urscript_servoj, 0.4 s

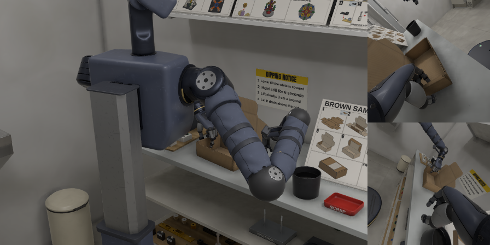R joints -41 42 40 134 89 -73 -49, 291 -319 163, 9 11 -99, 57 81 14, 12, tips 16 28 125, 15 66 125, 7 44 74, -10 40 66, -21 39 60. L joints 57 21 -69 59 97 -71 -80, 555 69 41, 0 0 -100, 26 97 0, 20, tips 15 -22 124, 15 -70 125, 6 -44 68, -10 -40 62, -21 -39 57. Torso joints 842. Base. Camera -1136 -871 878, 79 49 -36, 51 -86 -4
servoj([-0.7224, 0.7303, 0.6929, 2.3392, 1.5568, -1.2785, -0.8489]) # right
rq_move(222) # right
set_thumb([0.016, 0.028, 0.125]) # right
set_index([0.015, 0.066, 0.125]) # right
set_middle([0.007, 0.044, 0.074]) # right
set_ring([-0.010, 0.040, 0.066]) # right
set_little([-0.021, 0.039, 0.060]) # right
servoj([0.9942, 0.3653, -1.2057, 1.0300, 1.6850, -1.2376, -1.3890]) # left
rq_move(203) # left
set_thumb([0.015, -0.022, 0.124]) # left
set_index([0.015, -0.070, 0.125]) # left
set_middle([0.006, -0.044, 0.068]) # left
set_ring([-0.010, -0.040, 0.062]) # left
set_little([-0.021, -0.039, 0.057]) # left
set_torso([0.842])
set_base([0.000, 0.000, 0.0000])

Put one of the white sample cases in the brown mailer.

servoj([-0.7226, 0.7307, 0.6941, 2.3388, 1.5580, -1.2794, -0.8489]) # right
rq_move(221) # right
set_thumb([0.015, 0.028, 0.125]) # right
servoj([1.0029, 0.3722, -1.2029, 1.0491, 1.6836, -1.2490, -1.3693]) # left
rq_move(205) # left
set_thumb([0.015, -0.023, 0.124]) # left
set_index([0.015, -0.071, 0.125]) # left
set_middle([0.006, -0.043, 0.078]) # left
set_ring([-0.010, -0.040, 0.065]) # left
set_little([-0.021, -0.039, 0.059]) # left
set_base([0.000, 0.000, 0.0001])
